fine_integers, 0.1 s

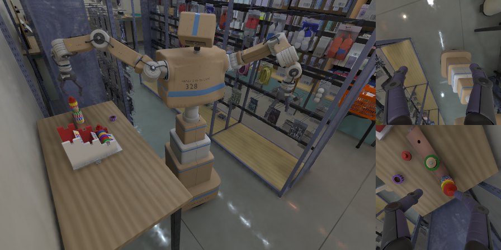R -208 -711 199, 3 -1 -100, -45 -89 0, 65, tips 0 -41 146, 0 41 146. L 453 280 235, 0 0 -100, 0 -100 0, 126, tips 0 75 146, 0 -74 147. Base. Camera 1016 -545 772, -71 37 -60, 42 90 5
-20783,-71117,19900,30514,-7203,435,6479,0,-4071,14612,0,4068,14643,45302,28018,23468,-31398,5,27,12610,0,7455,14602,0,-7404,14656,0,0,0

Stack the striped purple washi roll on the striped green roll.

-20046,-70178,19859,31040,-4519,615,6462,0,-4090,14616,0,4030,14641,45291,27971,23462,-31405,5,38,12610,0,7455,14602,0,-7404,14656,-16,-7,-1
